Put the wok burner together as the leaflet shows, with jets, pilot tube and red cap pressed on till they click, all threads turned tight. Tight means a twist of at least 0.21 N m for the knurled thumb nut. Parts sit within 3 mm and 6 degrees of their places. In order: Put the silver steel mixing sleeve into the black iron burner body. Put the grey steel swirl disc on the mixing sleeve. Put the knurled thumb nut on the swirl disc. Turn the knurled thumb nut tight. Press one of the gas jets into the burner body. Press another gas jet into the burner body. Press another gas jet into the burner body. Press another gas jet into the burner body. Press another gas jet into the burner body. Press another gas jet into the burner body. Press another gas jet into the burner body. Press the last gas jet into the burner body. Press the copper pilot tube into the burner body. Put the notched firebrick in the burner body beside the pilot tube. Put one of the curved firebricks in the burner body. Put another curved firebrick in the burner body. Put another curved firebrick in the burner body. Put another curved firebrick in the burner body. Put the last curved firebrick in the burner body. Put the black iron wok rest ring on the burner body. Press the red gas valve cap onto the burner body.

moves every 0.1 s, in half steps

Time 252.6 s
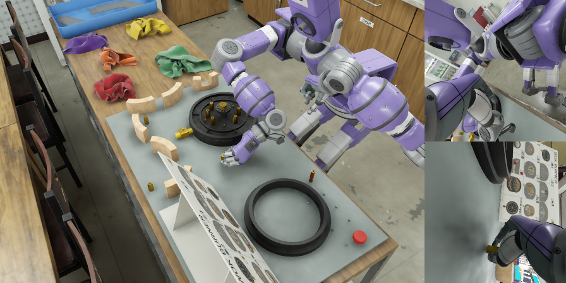C546 R502733451426561529464500407005t515532624i516560625m507545563r490543556e505672516 L568682459475597501504502400015t515474625i515432625m507457574r490460566e632674405

R500508500e496526502
R500510500e496526502
R498510500e496520504
R500498500t502512497i501490497e500496500
Rt503513497
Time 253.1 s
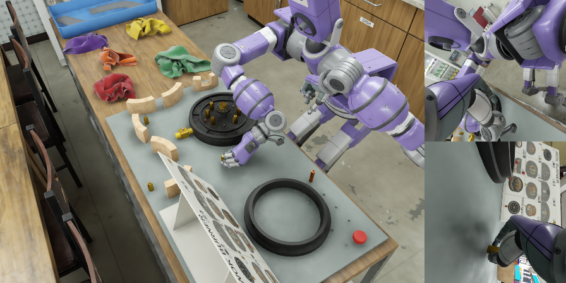C546 R502734451426561529464500407006t515532624i516560625m507545563r490543556e505676517 L568682459475597501504502400015t515474625i515432625m507457574r490460566e632674405

hold
Ri502489496
R500500500i502488496
hold
Rt501509497i501491497
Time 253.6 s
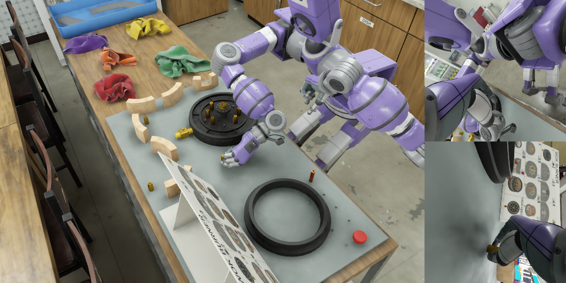C546 R502734451426561528464500407005t516533625i516560625m507545563r490543556e505676517 L568682459475597501504502400015t515474625i515432625m507457574r490460566e632674405

R500502500t500503499i500497499
Rt500499500i500501500e498516502
Rt500499500i500501500
Rt500498500i500502500e494518508
Rt500498500i500502500
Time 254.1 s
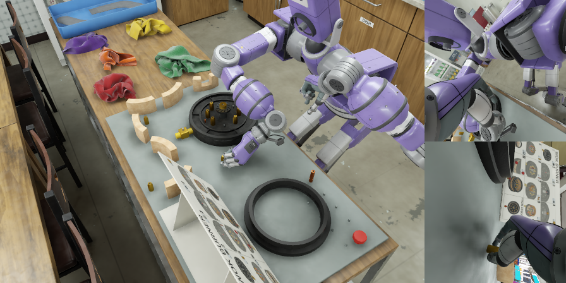C546 R502734451426561528464500407008t516531625i515562625m507545563r490543556e504679517 L568682459475597501504502400015t515474625i515432625m507457574r490460566e632674405

R500496500t500494500i500506500m500500502r500499502e496516506
R500478500t500493500i500507500m500501504r500499505e494512508
R498460504m500500505r500499505e494492508
R492442520500500498500m500500506r500499505e486460522
R486432540498498492500m499499505r500499505e472452548 L498502500t500502499i499499500
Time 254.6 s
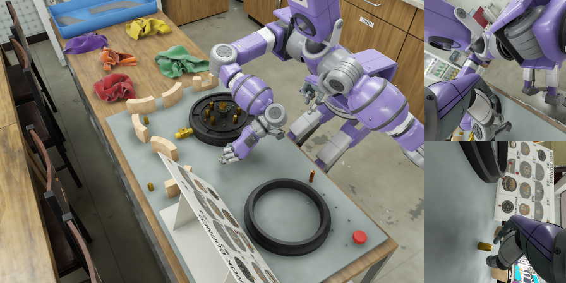C546 R501726453427562528464500407019t516524625i515570625m507545568r490542561e502677521 L568682459475597501504502400015t515474625i515432625m507457574r490460566e632674405

R475440568492498482500m499499505r500499505e455462586 L482510500500498500500
R467452590490498474500t499500500m500499504r500499504e447476620 L464518498500492498500i500499500
R463464600488498470500m500499503r500499502e451490642 L442528496500482494500t500501500
R463470602488496468500e465500652 L424536495500472492500
R461470606490496468500e481498660 L412542493500466490500
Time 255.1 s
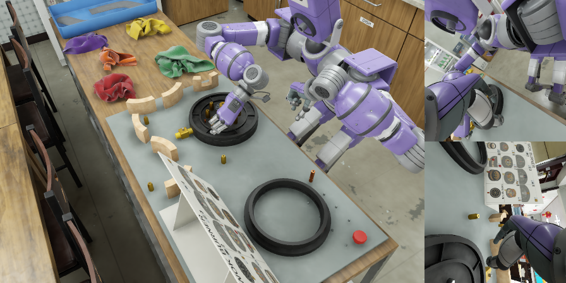C546 R493714475443580520467499406019t515523625i516570625m506543574r490540566e489672553 L557688458479598499516502401018t514476624i515431625m507457574r490460566e624675404

R461472606490498468500 L410542493500464492500
R461474604490498468500 L410544493500464492500
R463476602490498468500 L412542493502466492500
R461476602490498470500 L412542491504464492500
R459476606490496468500e555506628 L410546491504462492500e444508506
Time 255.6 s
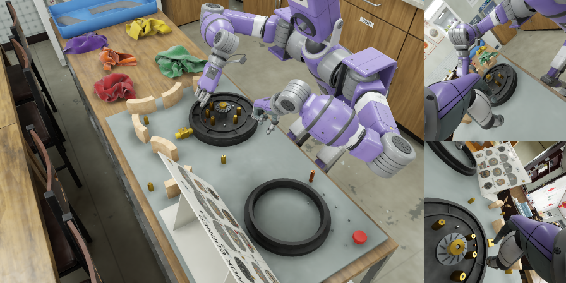C546 R483707504468594510470500405018t515523625i516570625m506543574r490540566e494674595 L532700455489599495548501412018t514476624i515431625m507457574r490460566e607678403

R461480602490496468500e559504606 L412544491504464492500e446502508
R459480604490498468500 L410546491504464492500e438508511
R461488602492498470500 L412548491504464494500e440516513
R465494592492498474500 L418550491504466494500e448516514
R475504570496498482500 L432548491504470496500e456514514
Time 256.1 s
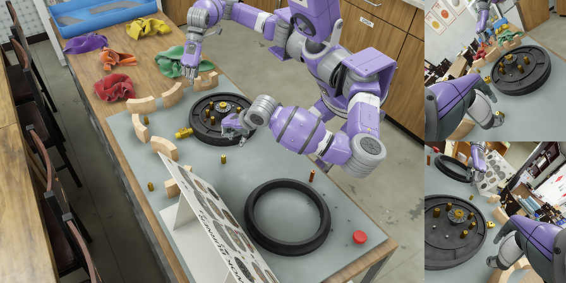C546 R473703530495600501472500404018t515523625i516570625m506543574r490540566e509676618 L509713453499600498574500433018t514476624i515431625m507457574r490460566e591681406

R486512546498498490500 L448542494504478498500e472514510
R494510522 L468532496502486500500
L484522498
R500502500 L492514500500498500500
L496508500
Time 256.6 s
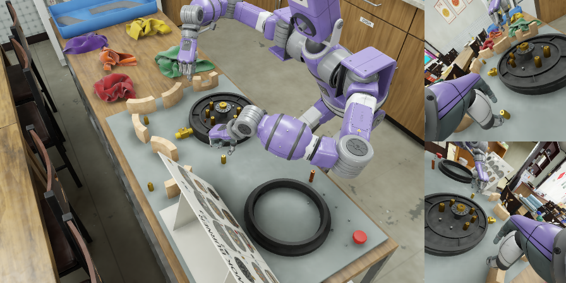C546 R472705536500600500473500404018t515523625i516570625m506543574r490540566e512677621 L501721452500600500581500442018t514476624i515431625m507457574r490460566e586684408

hold
L500502500
hold
hold
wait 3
L500512498500498500500
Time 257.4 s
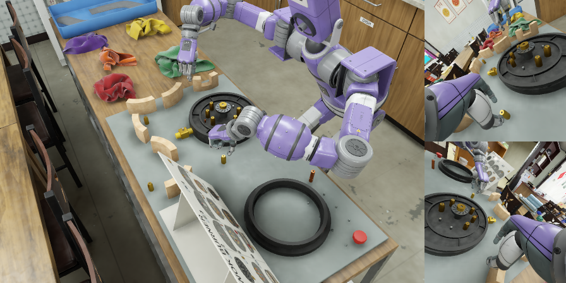C546 R472705536500600500473500404018t515523625i516570625m506543574r490540566e512677621 L501721452500600500581500442018t514476624i515431625m507457574r490460566e586684408

L500524496
L500536498
L498540498t501498500i500502500
L500536500t501496500i500504500
L500526500
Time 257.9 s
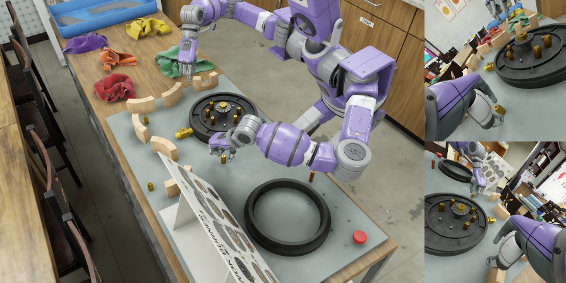C546 R472705536500600500473500404018t515523625i516570625m506543574r490540566e512677621 L501730451500600500582500442016t515475624i515432625m507457574r490460566e587688408

L500514500t500496500i500504500
Lt500497500i500504500
Lt500497500i500504500
Lt500497500i500504500
Lt500497500i500504500
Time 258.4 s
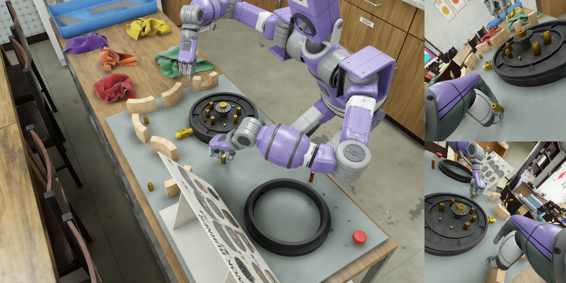C546 R472705536500600500473500404018t515523625i516570625m506543574r490540566e512677621 L501732451500600500582500442009t515470624i516437625m507457574r490460566e587689408

Lt499497500i500505500
Lt500497500i500499500
Lt501492498i502509497m500500499r500500499
Lt502481493i503519492m500500497r500500497
Lt503474489i505528487
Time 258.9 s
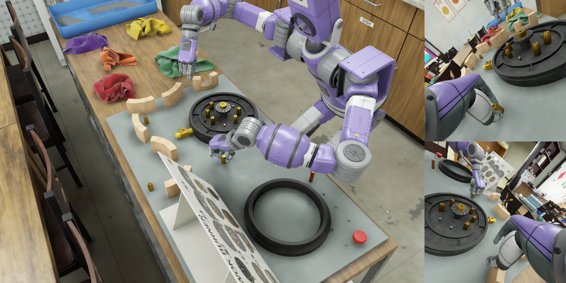C546 R472705536500600500473500404018t515523625i516570625m506543574r490540566e512677621 L501732451500600500582500442004t515467624i516440625m507457574r490460565e587689408

Lm500500497r500500497
Lm500500497r500500497
L500496500m500500497
L500482500m500500497r500500497
L500462502502502500500
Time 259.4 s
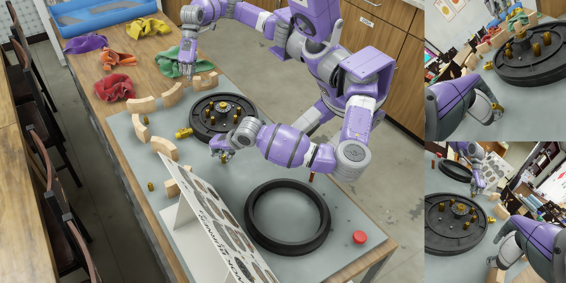C546 R472705536500600500473500404018t515523625i516570625m506543574r490540566e512677621 L501731451500600500582500442003t516466624i516440625m507456569r490460561e587688408

L502438508502510500500m500500497r500499497e492470500
L504420516500518500500
L506416536500526500500
L510424556500532500500m500500497r500499498
L513440576500534500500
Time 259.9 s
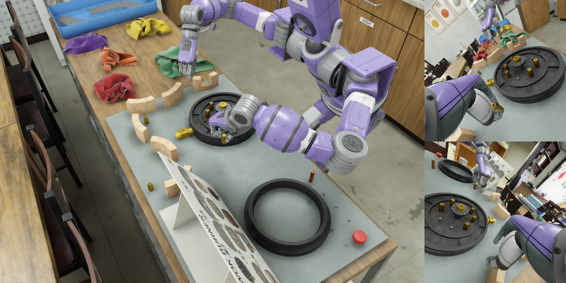C546 R472705536500600500473500404018t515523625i516570625m506543574r490540566e512677621 L502711459500600500569500428003t516466623i516440625m507456566r490459557e582680409

L515458588500534500500
L517474598500536500500m500499498r500498499e452482528
L519488600500536500500
L519496602500534500500
L517502598500532500500
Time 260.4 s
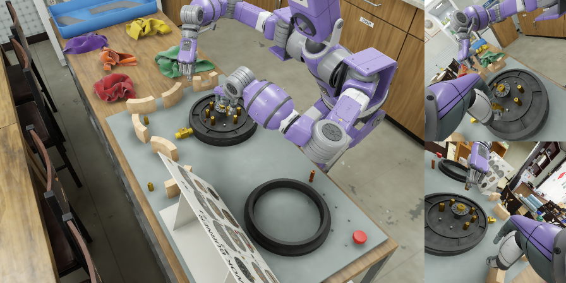C546 R472705536500600500473500404018t515523625i516570625m506543574r490540566e512677621 L507704485500600500542500409004t516466623i516440625m507455562r490457555e568677417

L517508598502534500500
L519516598502536500500e446504550
L517528590500534500500
L513540578500530500500
L510548556500522498500
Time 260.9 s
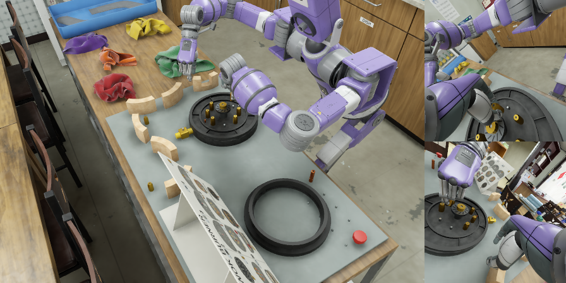C546 R472705536500600500473500404018t515523625i516570625m506543574r490540566e512677621 L511711511500600500511500401004t516466623i516440625m507455562r490457555e554680430

L506544530502514500500
L504536512502508500500
L502526504
L500514500
L500510500
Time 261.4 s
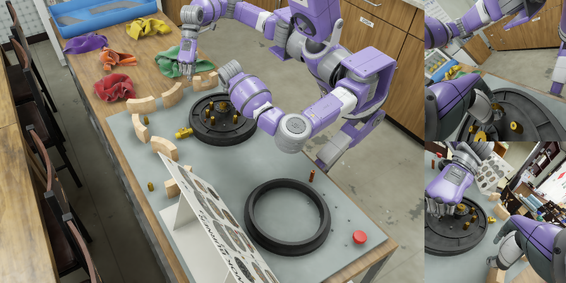C546 R472705536500600500473500404018t515523625i516570625m506543574r490540566e512677621 L512719515500600500504500400004t516466623i516440625m507455562r490457555e552686433

hold
hold
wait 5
L498502498
L498504498504500502500
L500508498
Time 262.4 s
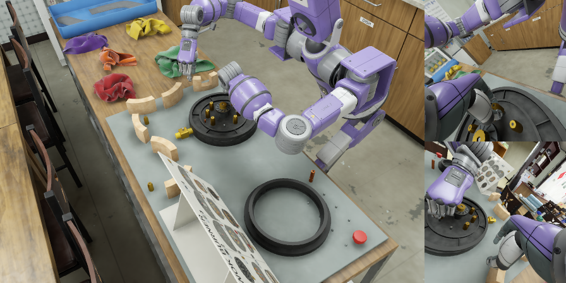C546 R472705536500600500473500404018t515523625i516570625m506543574r490540566e512677621 L511720515500600501504501400004t516466623i516440625m507455562r490457555e552687432

L500508498
L500508500
L500510500
L500510500
L500508500
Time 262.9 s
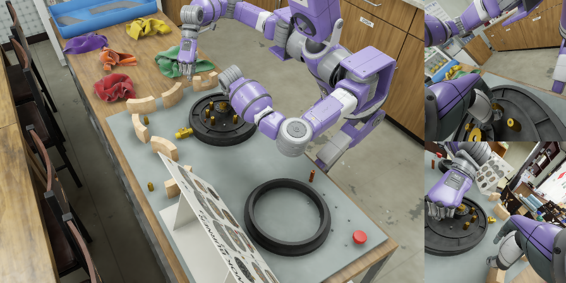C546 R472705536500600500473500404018t515523625i516570625m506543574r490540566e512677621 L511723515499600502504502400004t516466623i516440625m507455562r490457555e553689432

L500508500e502496496
L500508500
L500506500
hold
hold
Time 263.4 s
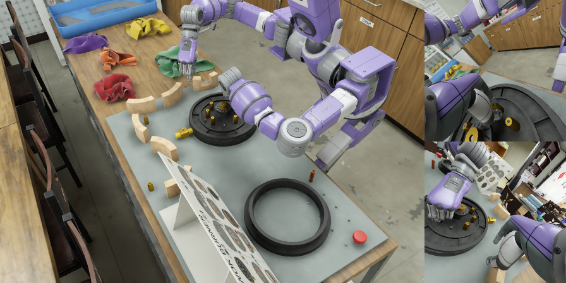C546 R472705536500600500473500404018t515523625i516570625m506543574r490540566e512677621 L511724515499600502504502400004t516466623i516440625m507455562r490457555e553688432

L500512500t504470486i506531484
L500522500t506459476i509542473m500500501
L500530498t507457474i510543471
L500536498t506457474
L500534500
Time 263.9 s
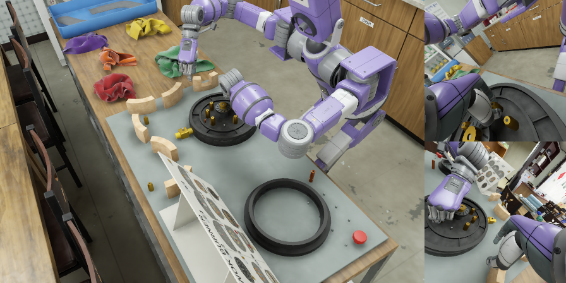C546 R472704536500600500473500404018t515523625i516570625m506543574r490540566e512677621 L511726514498600503504503400002t516464622i516439624m507455563r490457555e554690431

L500530502
L500514502
L500498502
R498500500 L498494502
L500492502
L500492502
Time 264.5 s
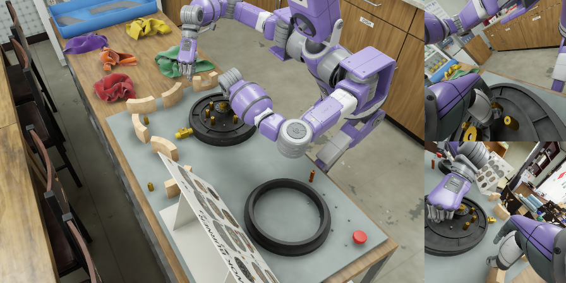C546 R471705536500600500473500404018t515523625i516570625m506543574r490540566e512677621 L511725514500600502504502400002t515464623i515438625m507455563r490457555e553689432

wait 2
Lt503477490i505526489
L500494502t500499500i500501500
Lt500501500i500499500
Lt500501500i500498500
Lt500500499i500498500
L500496500t500501499i500497500
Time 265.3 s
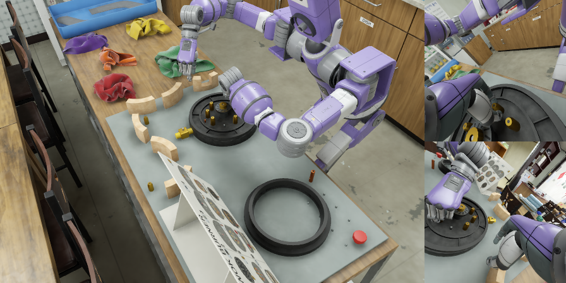C546 R472705536500600500473500404018t515523625i516570625m506543574r490540566e512677621 L511724515499600502504502400007t515468623i515436625m507455563r490457555e553689432

L500480500t500506500i500495500m500500502r500502504
L502462498t500507501i500496500m500501507r500503506
L508444484i500498500m500502508r500502507e508466486
L518434464t500502501m499501507r500501506
L535448436m499500505r500500505
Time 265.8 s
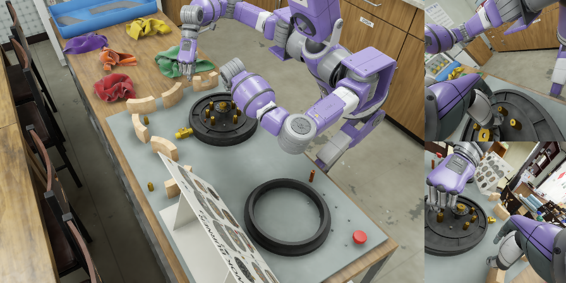C546 R471705536500600500473500404018t515523625i516570625m506543574r490540566e512677621 L513712511499600502504502400015t515475624i515432625m507457571r490459563e555682429

L545470416m500500502
L551484406m500499502e573502435
L553492404e581504437
L549500408e580508447
L545508416e580510455
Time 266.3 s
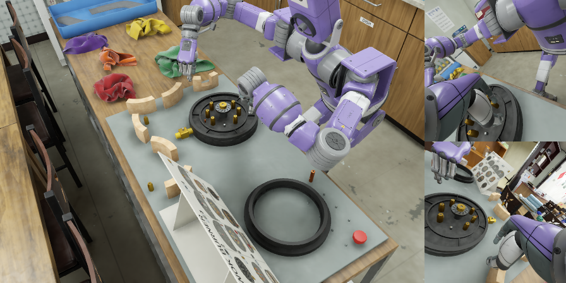C546 R472705536500600500473500404018t515523625i516570625m506543574r490540566e512677621 L527708487499600502504502400015t515474624i515432625m506456574r490459566e575683413

L533518438
L520526462
L508518482
hold
hold
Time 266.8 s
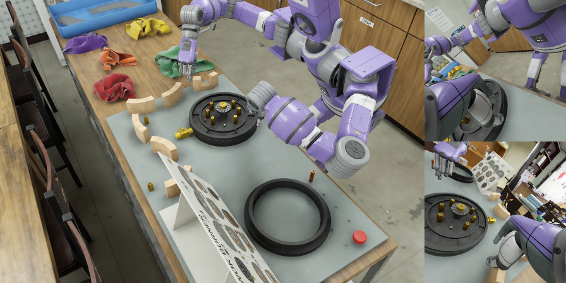C546 R471705536500600500473500404018t515523625i516570625m506543574r490540566e512677621 L532712477499600502504502400015t515474624i515432625m506456574r490459566e585686408

hold
B500498495
B500494482
B500488465
B500483450
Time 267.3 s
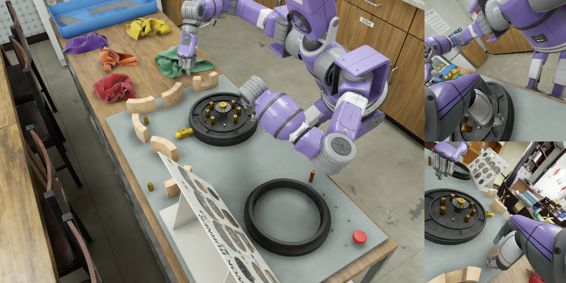C546 R470705549500600500466500406018t515523625i516570625m506543574r490540566e515677629 L526712486499600502497502400015t515474624i515432625m506456574r490459566e576685412

B500479440
L500500502 B500479439
B501481446
B501486459
B500492476
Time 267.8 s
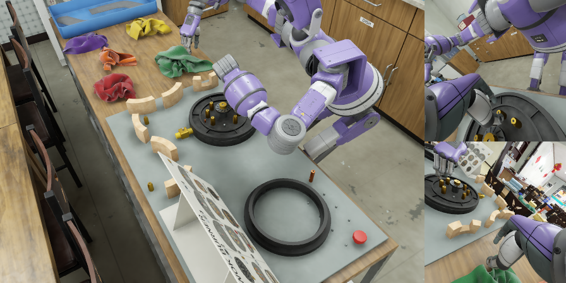C546 R471705586500600500448500414018t515523625i516570625m506543574r490540566e532677655 L514712513500600502477502403015t515474624i515432625m506456574r490459566e547685431

hold
hold
hold
hold
hold
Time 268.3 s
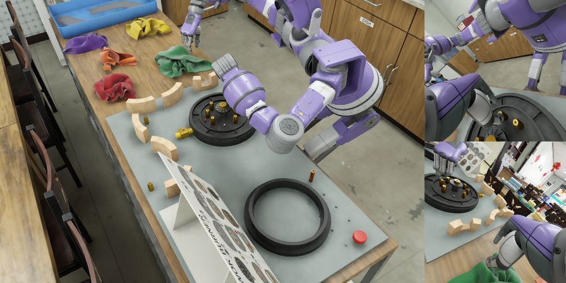C546 R472705586500600500448500415018t515523625i516570625m506543574r490540566e533677657 L514711513500600502477502403015t515474624i515432625m506456574r490459566e546685432

hold
hold
R490502484500502500500 L492486490500498500500t500502500i500498500
R480502466500506500500 L482474480500492500500
R468504446500516500500 L468476464500482500500
R459506430500526500500 L460484454500472500500
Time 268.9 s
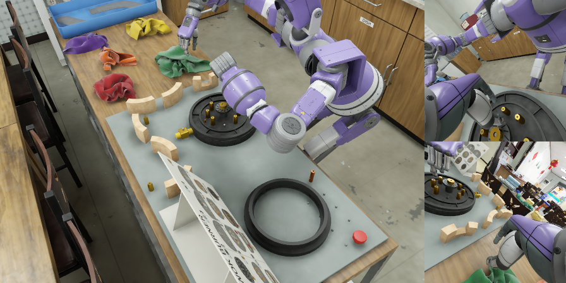C546 R468705579500600500443500418018t515523625i516570625m506543574r490540566e527677653 L510708509500600502483502401018t515476624i516430625m506456574r490459566e547684431

R453506418500532500500 L458490450500464500500
R451506414500534502500 L458494452500462500500
R449506414500534502500e433486433 L458498452498464500500
R449506416500536502500 L458500454498464500500
R449506414500536502500 L460500454500464500500
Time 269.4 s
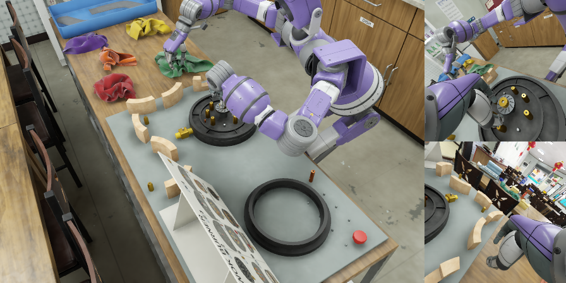C546 R454707556500600500420500440018t515523625i516570625m506543574r490540566e508674635 L499706495500600501518501402018t515476624i516430625m506456574r490459566e554682427

R451508414500536502500 L460500452500464500500
R451506416500536502500 L458500452500464502500e520490488
R449506416500536502500 L460500454500464502500
R449508414500536502500e463486392 L460500454498462500500
R451510414500534502500 L460500454498464500500
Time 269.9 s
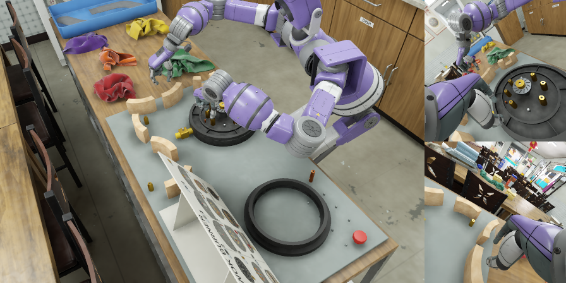C546 R441709532500600500405501470018t515523625i516570625m506543574r490540566e495672608 L488706482499600501551501414018t515476624i516430625m506456574r490459566e559681424

R449510414500536502500 L458500452500464500500
R449514414500536500500 L458500452500462500500
R451518416500534502500 L458500454500462500500
R455524422500530502500 L458500454500464502500
R466532446500520502500 L458500452498464502500
